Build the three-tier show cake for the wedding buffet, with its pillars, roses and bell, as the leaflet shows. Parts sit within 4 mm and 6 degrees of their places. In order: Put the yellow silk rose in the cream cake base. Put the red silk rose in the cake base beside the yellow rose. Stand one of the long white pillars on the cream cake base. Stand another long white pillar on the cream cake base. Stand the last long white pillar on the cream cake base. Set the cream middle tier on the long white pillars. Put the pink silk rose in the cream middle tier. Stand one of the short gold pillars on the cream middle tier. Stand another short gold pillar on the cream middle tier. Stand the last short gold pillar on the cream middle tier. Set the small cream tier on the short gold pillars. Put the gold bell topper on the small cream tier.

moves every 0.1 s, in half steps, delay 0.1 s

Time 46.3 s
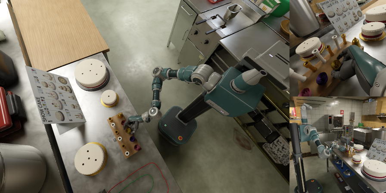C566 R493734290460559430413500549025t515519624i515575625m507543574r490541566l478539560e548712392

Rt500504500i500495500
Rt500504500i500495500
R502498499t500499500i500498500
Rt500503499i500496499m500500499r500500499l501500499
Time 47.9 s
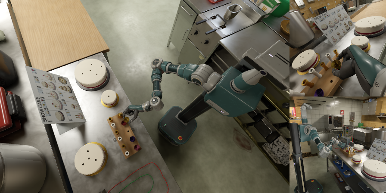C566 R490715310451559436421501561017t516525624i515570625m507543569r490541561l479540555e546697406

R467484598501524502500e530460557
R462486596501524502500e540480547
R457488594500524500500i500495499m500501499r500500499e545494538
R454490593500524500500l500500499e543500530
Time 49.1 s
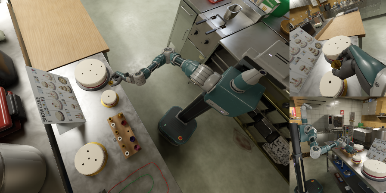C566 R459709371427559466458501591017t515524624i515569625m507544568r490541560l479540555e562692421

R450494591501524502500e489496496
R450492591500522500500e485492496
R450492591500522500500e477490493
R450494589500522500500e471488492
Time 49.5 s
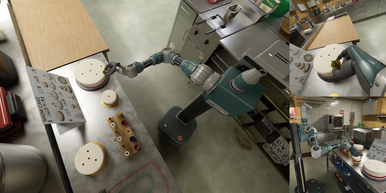C566 R446708394422559480476501597017t515525624i515569625m507544568r490541560l479540555e560691421

R450492586501522502500e469484491
R456492579501520502500t500506499i500495499e469482491
R468500562502516499500i500494499l500500499
R479508544502512499500t501506499m500500499
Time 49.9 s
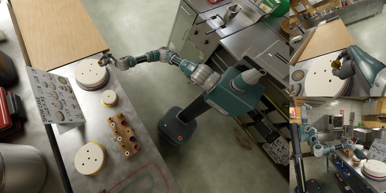C566 R435708412420559492490500599017t515525624i515569625m507544568r490541560l479540555e554688419

R489520523t501505499i501495499
R497528508t501504500i501496500
R501518502501502502500t500504500m500500501
Ri500496499l500500501
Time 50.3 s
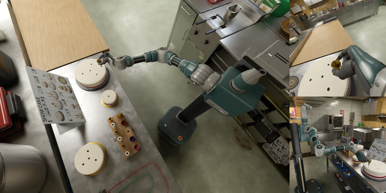C566 R433712415419559495493500600017t515525624i515569626m507544567r490541560l479540554e553689418

hold
hold
R504508503
R504518505e501498502
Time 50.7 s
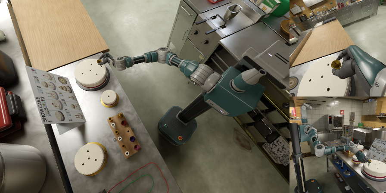C566 R433712415419559495493500600017t515525625i515568625m507544568r490541560l478540555e553689418

R504522505
R503520501
R502524499
R504530498
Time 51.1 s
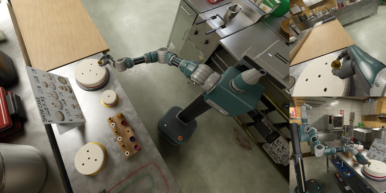C566 R434718416419559495493499600017t515525625i515568625m507544568r490541560l478540555e553690417

R504530498
R502524499
R502512499
hold
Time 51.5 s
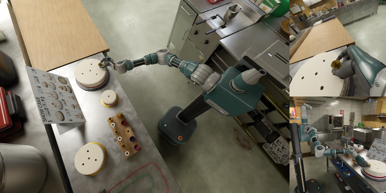C566 R434724416419559495493499600017t515525625i515568625m507544568r490541560l478540555e553692416

hold
Rt500502500i500498500
Rt500499500i500499500
Ri500501500
Rt500498500i500502500
Rt500498500i500503500
Rt500497500i500503500
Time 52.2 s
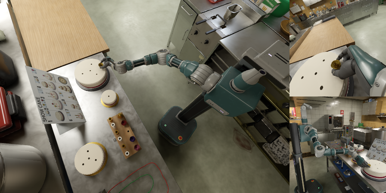C566 R434724416419559495493500600020t515522625i515571625m507544568r490541560l478540555e553692416

Rt500494500i500505500m500500502r500500502l500500502
Rt500495500m500499504r500500503
Rt500497500m499499505
Rr500500502l500500502
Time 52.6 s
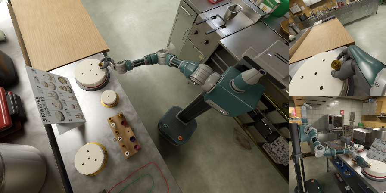C566 R434724416419559495493500600027t515518625i515575625m507544571r490541562l478540557e553692416

Ri500501500m500500503r500500502
hold
R502488499r500500502e495490503
R504470498l501499501e496484506
R505458497r500499501
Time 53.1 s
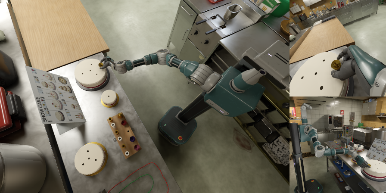C566 R434723416419559495493500600028t515517625i515576625m507543574r490541564l478540558e553691417

R511456495r500499501
R520470490502498499500
R533490482502496499500
R542504468500496500500e527512509
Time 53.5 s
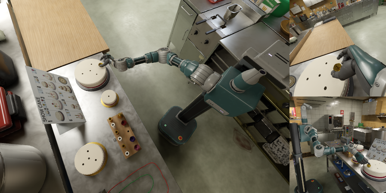C566 R436715415420559495493499600028t515517625i515576625m507543574r490540566l479539559e555690418

R548510452500494500500e529514508
R550510434501492502500e522514505
R549510418500492500500e515514499
R550508409500492500500e506514495
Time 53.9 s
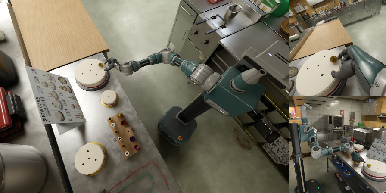C566 R445717405420559491488499599028t515517625i515576625m507543574r490540566l479539559e561693420

R548504406498492501500e499510494
R546504407498492501500e493510490
R545504405500492500500e485508487
R544504403500490500500e481508483
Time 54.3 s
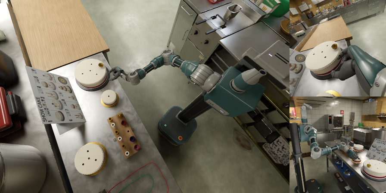C566 R456718385420558486483500599028t515517625i515576625m507543574r490540566l479539559e561695419

R543504404499490498500e484524472
R543502404499492498500e486540462
R543502404500492500500e484540459
R543504406500490500500e491550449
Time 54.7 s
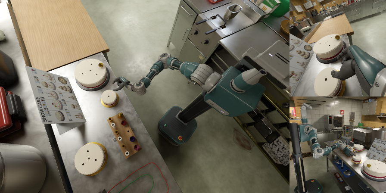C566 R465719364421559481477500597028t515517625i515576625m507543574r490540566l479539559e558701413

R545504405500490500500
R545504405500492500500e493550439
R543502406500492500500e497554430
R543504404497490499500e507558423
